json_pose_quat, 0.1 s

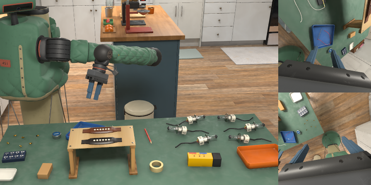R 539 70 384, 0 0 -100, 0 -100 0, 110. L 431 513 164, 46 -19 -87, 77 -40 50, 44. Camera 1779 874 834, -90 -10 -43, -11 99 0
{"right": {"position": [0.539, 0.070, 0.384], "rotation": [0.001, 1.000, 0.000, -0.001], "gripper": 0.110}, "left": {"position": [0.431, 0.513, 0.164], "rotation": [0.208, 0.824, 0.505, 0.154], "gripper": 0.044}}

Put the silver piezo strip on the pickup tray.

{"done": true}
